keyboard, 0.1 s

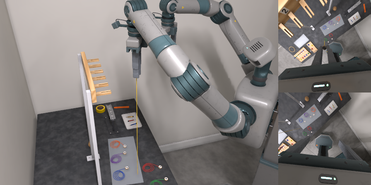R 140 576 1287, 0 100 0, 56 0 83, 128. L -11 509 959, 0 100 0, 23 0 97, 19. Camera 1177, 0 53 85, 100 0 0

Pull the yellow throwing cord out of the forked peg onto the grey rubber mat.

L> a2 f12 w15 x7
